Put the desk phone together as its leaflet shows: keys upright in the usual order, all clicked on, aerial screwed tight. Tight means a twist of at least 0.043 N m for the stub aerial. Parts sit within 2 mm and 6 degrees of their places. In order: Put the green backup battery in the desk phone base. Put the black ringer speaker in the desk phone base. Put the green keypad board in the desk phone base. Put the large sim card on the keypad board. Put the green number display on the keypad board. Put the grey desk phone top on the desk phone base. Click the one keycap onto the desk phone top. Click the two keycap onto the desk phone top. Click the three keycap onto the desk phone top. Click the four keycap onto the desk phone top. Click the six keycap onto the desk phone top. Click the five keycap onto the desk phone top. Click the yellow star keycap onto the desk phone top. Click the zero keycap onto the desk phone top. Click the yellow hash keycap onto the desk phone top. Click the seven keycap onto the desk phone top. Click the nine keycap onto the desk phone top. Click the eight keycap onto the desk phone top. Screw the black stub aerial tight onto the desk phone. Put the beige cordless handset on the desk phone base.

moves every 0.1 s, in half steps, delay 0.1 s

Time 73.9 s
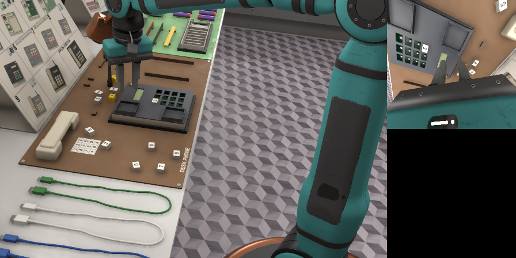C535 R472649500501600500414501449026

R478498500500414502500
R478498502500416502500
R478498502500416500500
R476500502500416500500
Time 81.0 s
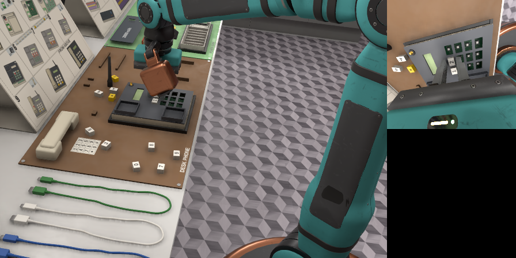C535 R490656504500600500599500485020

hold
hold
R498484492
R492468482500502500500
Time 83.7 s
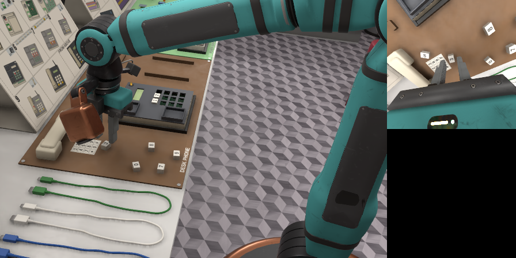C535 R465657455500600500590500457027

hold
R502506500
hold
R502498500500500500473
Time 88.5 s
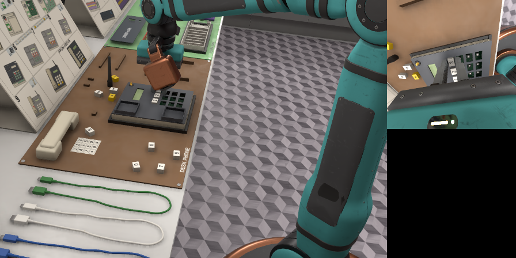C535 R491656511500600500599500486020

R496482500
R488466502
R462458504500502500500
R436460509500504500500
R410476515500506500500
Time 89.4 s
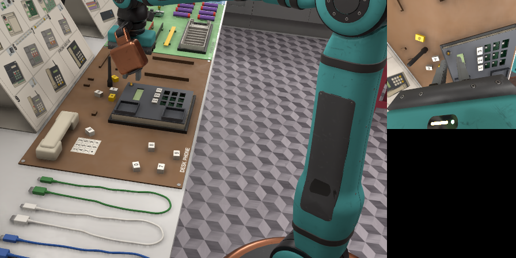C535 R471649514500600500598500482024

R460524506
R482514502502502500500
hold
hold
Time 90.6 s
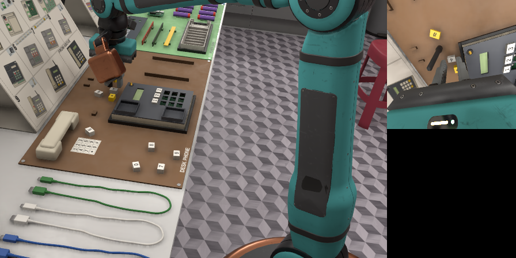C535 R461657515500600500598500479024

R502514498
R502504498
hold
R502498498500500500476
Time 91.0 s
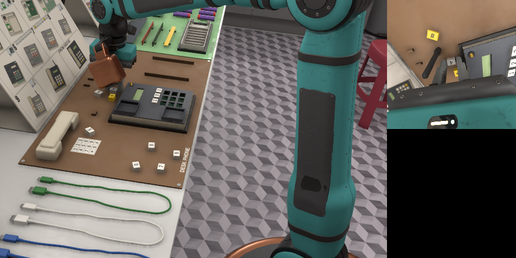C535 R461660515500600500598500479024

hold
hold
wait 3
R500480498
R502462498500502500500
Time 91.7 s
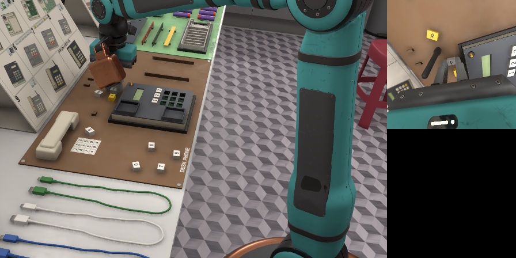C535 R461660515500600500598500479019

R508452494500510500500
R518458490500520500500
R534468480500540500500
R548476473500560500500
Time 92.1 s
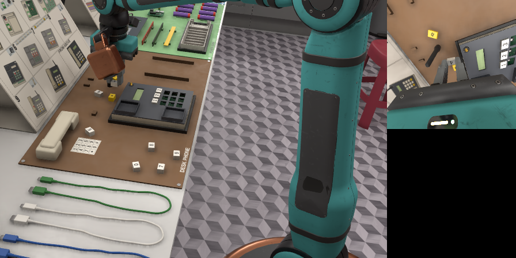C535 R462653515500600500596500473019

R560482465500574500500
R564486463500580500500
R568490461500582500500
R568494461500582500500
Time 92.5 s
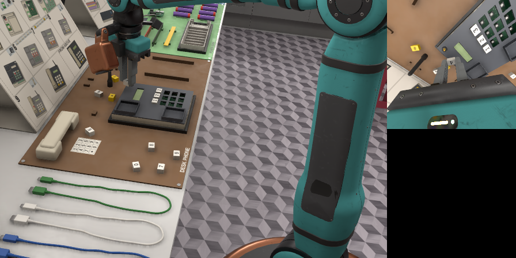C535 R472649509500600500576500435019

R568496461500582500500
R566500461500582500500
R564502463500580500500
R560506465500576500500
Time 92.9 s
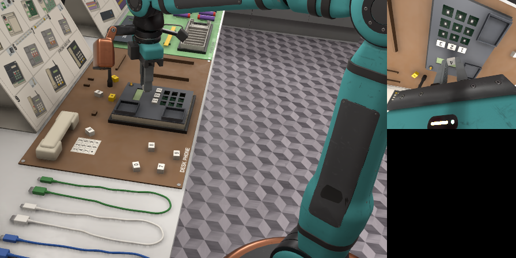C535 R485649502500600500531500405019

R548508473500560500500
R534510482500542500500
R518508490
R508502494502508500500
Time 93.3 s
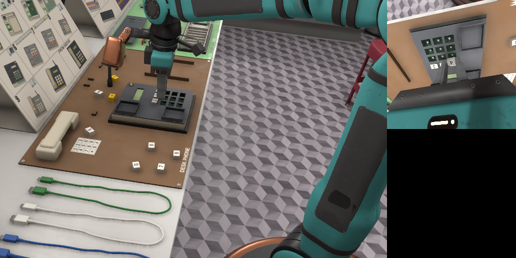C535 R494651497500600500490500400019

R502498498
hold
hold
hold
hold
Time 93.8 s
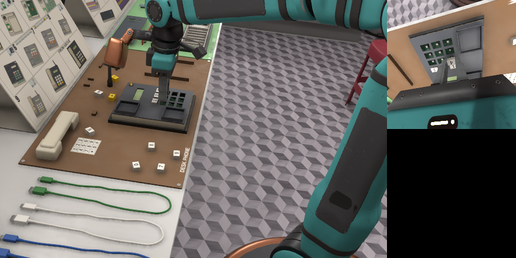C535 R495651497500600500487500401019

R500506498
R500514498
R500520498
R502518498
R502512498
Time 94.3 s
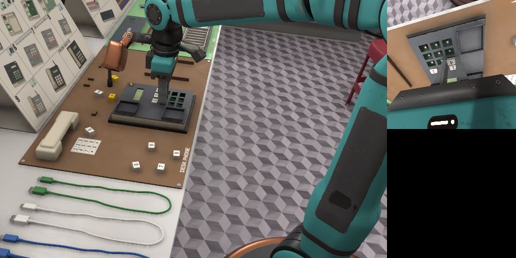C535 R495654497500600500487500401019

hold
hold
R502506500
R502512500
hold
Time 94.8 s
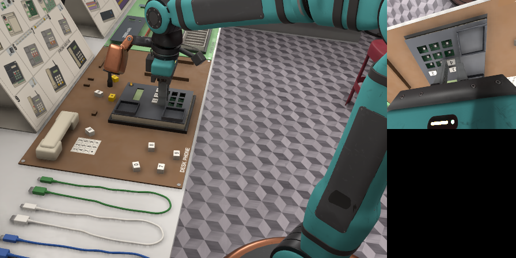C535 R495655497500600500487500401019

hold
R502504500
R502500500500500498510
R502498500500500500507
R500498500500500500500
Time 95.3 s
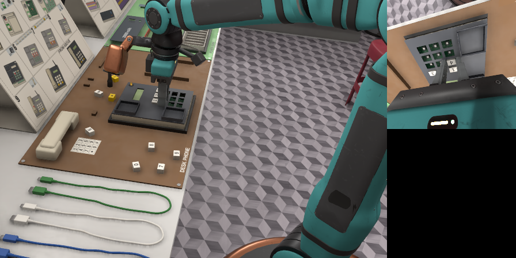C535 R495656497500600500487500401027

R502496498
hold
hold
R492480502500494500500
R480464506500484500500
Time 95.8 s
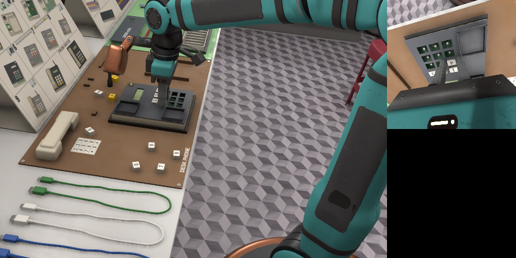C535 R495655497500600500487500401026

R452458515500460500500
R426464523500438500500
R406478529500422500500
R400488531500416500503
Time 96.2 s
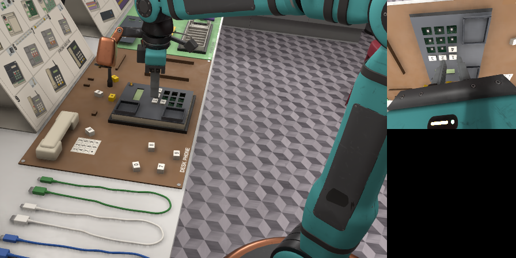C535 R485649500500600500516500401026

R398500531500414500500
R398508533500416500500
R400516533500418500500
R406522531500422500500
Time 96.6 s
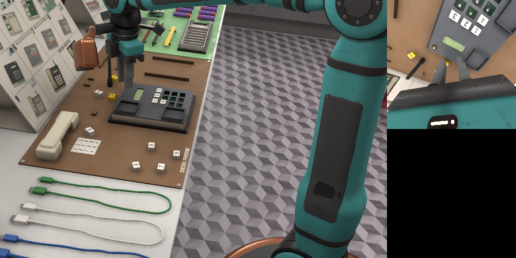C535 R465649506500600501566500425026

R428524523500438500500
R452524513500458500500
R478514506500480502500
R492506502
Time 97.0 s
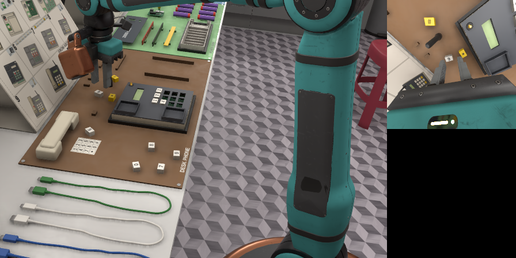C535 R453653510501600500588500452029

hold
hold
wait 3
R502508498
R502518498
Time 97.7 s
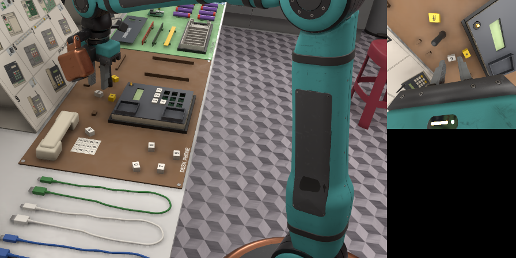C535 R452654510500600500589500455029

R500526498
R500524498
R502514498
R502504498500500500500
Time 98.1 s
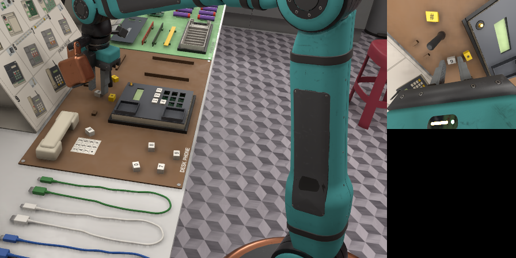C535 R452659510500600500589500455029

hold
R500496498500500500471
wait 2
R502498500
hold
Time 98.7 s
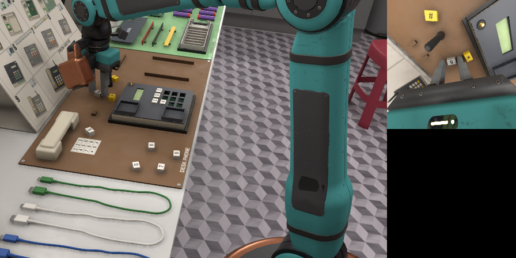C535 R452659510500600500589500455029

hold
hold
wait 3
R506478498500504500500
R518458498500512500500
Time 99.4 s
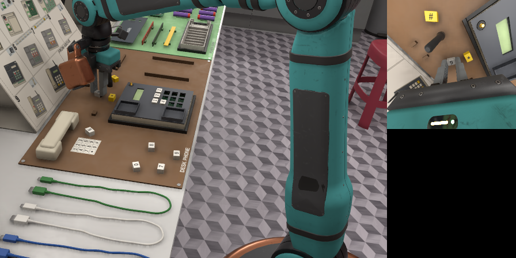C535 R452659510500600500589500454019

R546442497500536500500
R578440497500560500500
R600452497500578500500
R610464497500584500500
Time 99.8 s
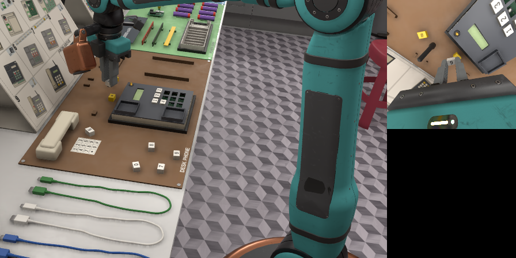C535 R461650510500600500574500432019

R614482499500588500500
R614490499500588500500
R610502497500586498500
R604512497502580498500
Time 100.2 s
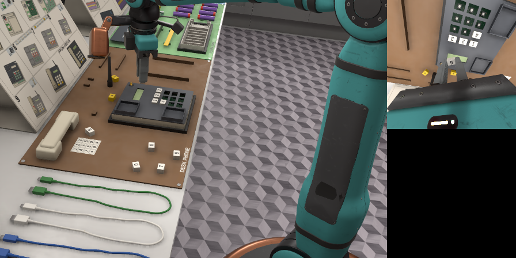C535 R483647510499600500525500403019

R580522497502562498500
R554524497502540500500
R526518498500520500500
hold
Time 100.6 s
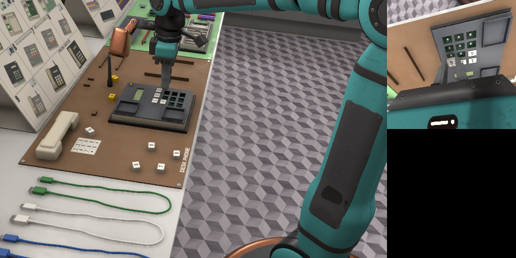C535 R497651510500600500487500401019

hold
hold
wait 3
R500506498
R500514498
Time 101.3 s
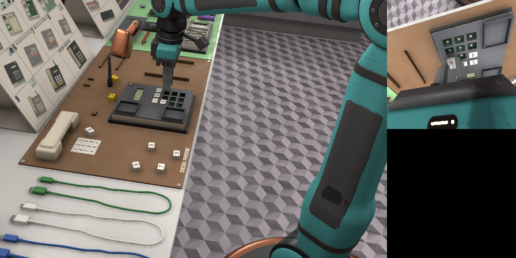C535 R497651510500600500486500401019

R500520498
R500518498
R502510498
hold
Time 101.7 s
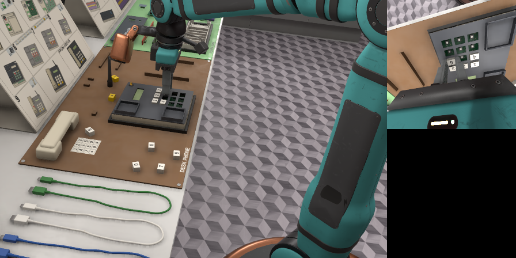C535 R497655510500600500486500401019

hold
hold
R500506500
R500512500
hold
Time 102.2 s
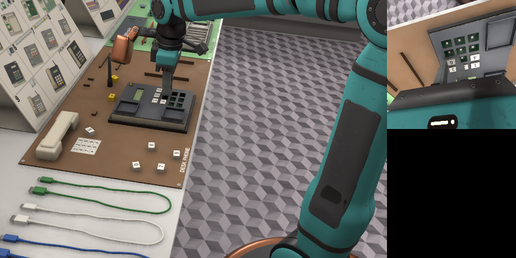C535 R497655510500600500486500401019

hold
R502504498
R502498498500498500510
R502498498500498500507
hold
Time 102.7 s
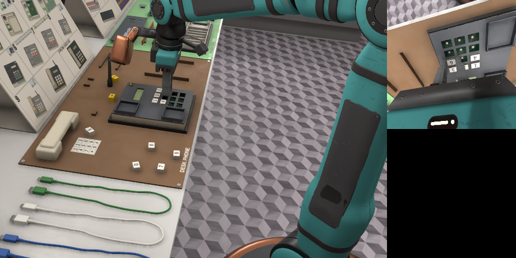C535 R497656510500600500487500401029

hold
R500496500
hold
hold
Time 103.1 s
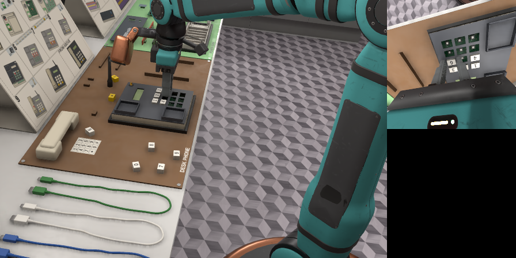C535 R497655510500600500487500401026

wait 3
R496482492500504500500
R484468480500508500500
R462458458500518500500
R441464439500528500500
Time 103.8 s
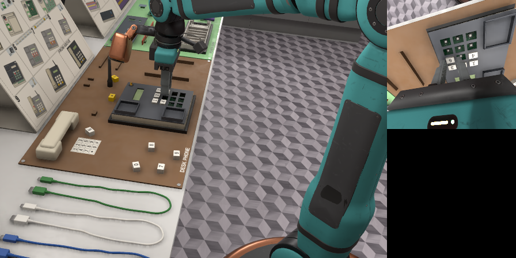C535 R495653509500600500485500401026

R425474423500536500500
R417486415500540500500
R415494413500542500500
R415502413500542502500
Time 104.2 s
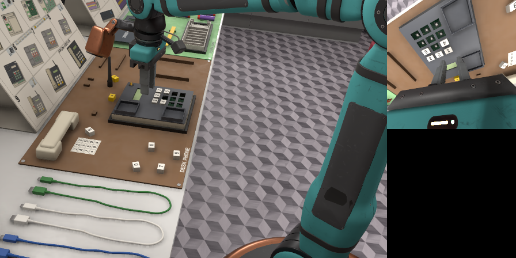C535 R483648496500600500464500407026

R415508413500542502500
R415512413500540502500
R417516417498538502500
R423520423498536502500
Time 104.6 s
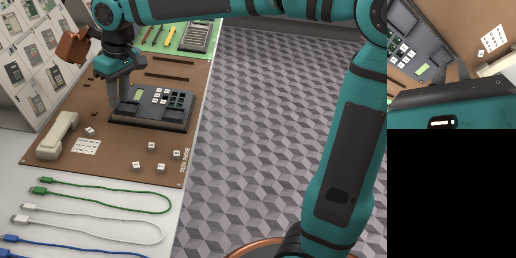C535 R467649480500600501440501420026

R441524441498528500500
R462522458500520500500
R482514478
R494504490500504502500
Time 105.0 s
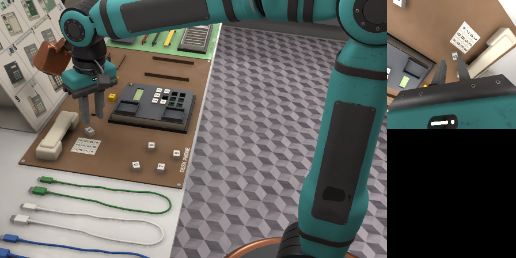C535 R455653468501600501426501433026

hold
hold
hold
hold
hold
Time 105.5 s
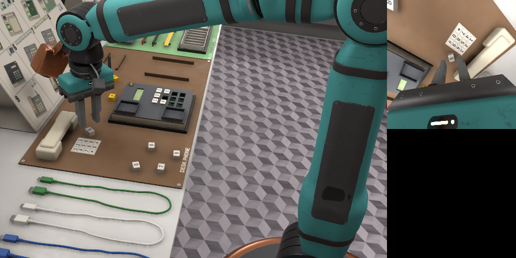C535 R454654467500600500425500434026

R502510500
R502520500
R502526500
R500524500
R502514500
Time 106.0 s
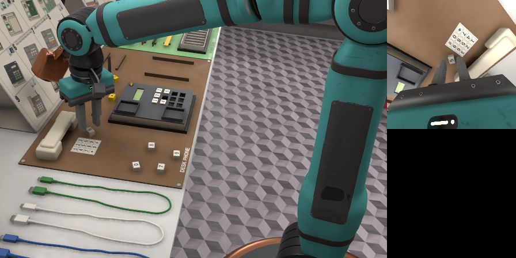C535 R454658467500600500425500434026

R502506500
hold
R502498500500500500474
hold
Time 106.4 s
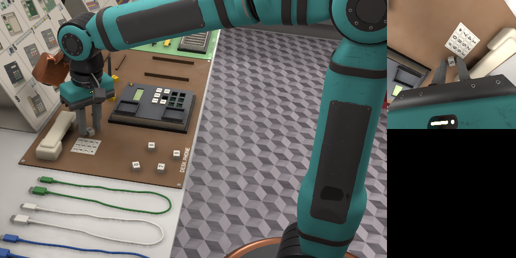C535 R454660467500600500425500434026

hold
hold
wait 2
R504482502500494500500
R510464508500484500500
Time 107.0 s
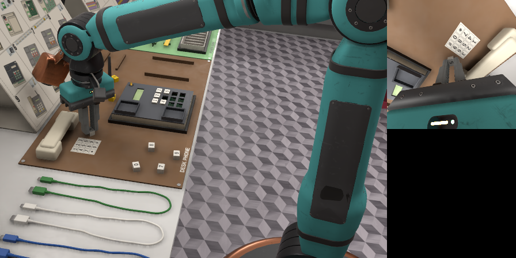C535 R454659467500600500425500434013

R526452520500462500500
R540452532500442500500
R550460541500428500500
R555468545500420500500
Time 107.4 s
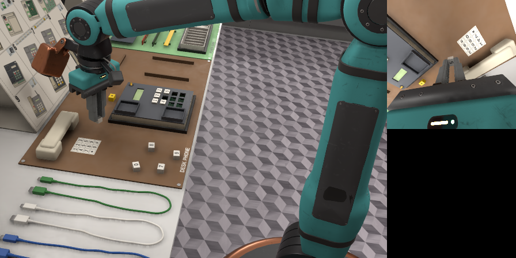C535 R460651472500600500452500413013

R555476545500418500500
R555482545500418500500
R555486545500418498500
R555488545500416498500
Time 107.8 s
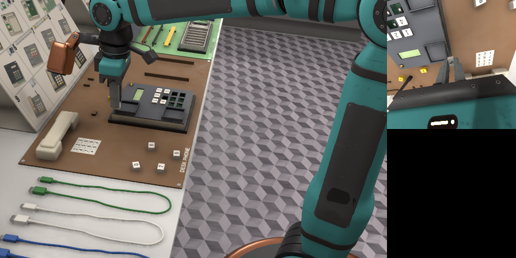C535 R469648480499600500497500400013

R554490543500416500500
R557494545500418500500
R557498545500418500500
R555500545502418498500
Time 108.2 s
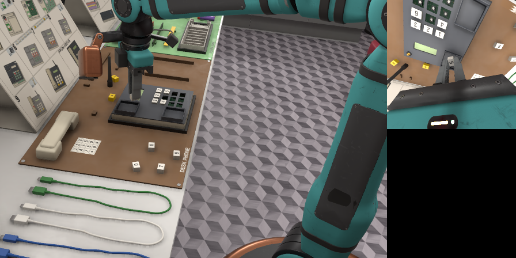C535 R479646489499600500549500413013

R555502545502416498500
R555504545502418498500
R552508543500420498500
R548512539500426498500
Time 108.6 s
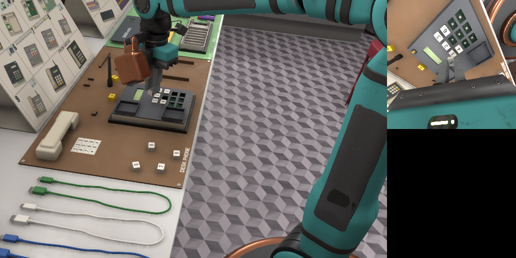C535 R489647498500600500587500451013

R538518532500442500500
R528520520502460500500
R514514510502480498500
hold
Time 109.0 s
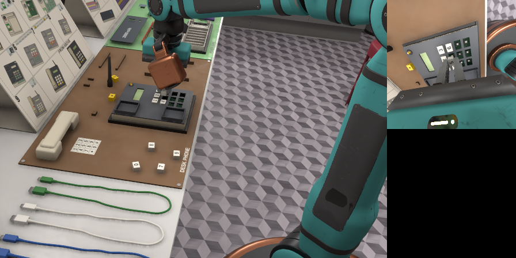C535 R496651503500600500599500484013

R502500500500498500500
hold
hold
R500498498
